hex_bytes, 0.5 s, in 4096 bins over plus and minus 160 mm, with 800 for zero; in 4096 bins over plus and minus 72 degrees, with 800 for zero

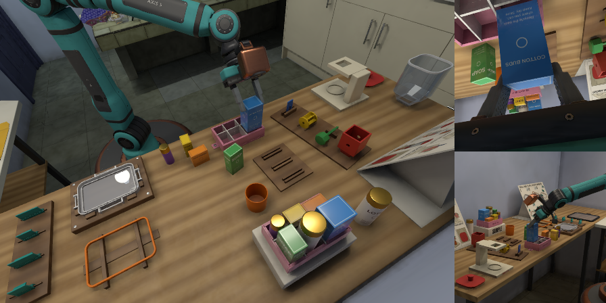R 33 425 550, 28 77 -57, 89 0 45, 54. Camera 1361, -7 76 65, 100 10 0

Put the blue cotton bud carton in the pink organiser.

7F580083C800800800891
